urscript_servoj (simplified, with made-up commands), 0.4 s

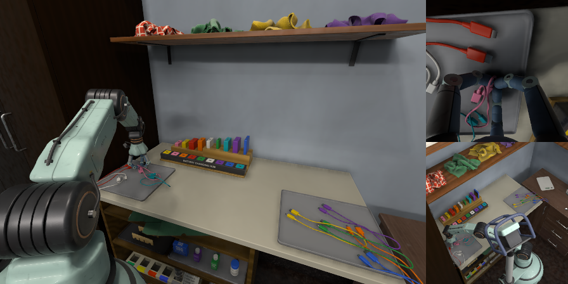R joints -32 62 58 -3 57 65, 553 350 4, 0 -1 -100, 85 -52 0, 7, tips 0 -16 133, 3 2 133, -14 8 132. Torso joints 309. Base. Camera -144 -360 551, 85 35 -40, 38 -93 0
servoj([-0.5541, 1.0740, 1.0036, -0.0607, 0.9931, 1.1360])
rq_move(242)
set_thumb([0.000, -0.016, 0.133])
set_index([0.003, 0.002, 0.133])
set_middle([-0.014, 0.008, 0.132])
set_torso([0.309])
set_base([0.000, 0.000, 0.0000])

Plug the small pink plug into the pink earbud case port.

servoj([-0.5542, 1.0711, 1.0091, -0.0608, 0.9914, 1.1362])
rq_move(255)
set_thumb([0.000, -0.011, 0.130])
set_index([-0.002, -0.001, 0.128])
set_middle([-0.008, 0.005, 0.129])
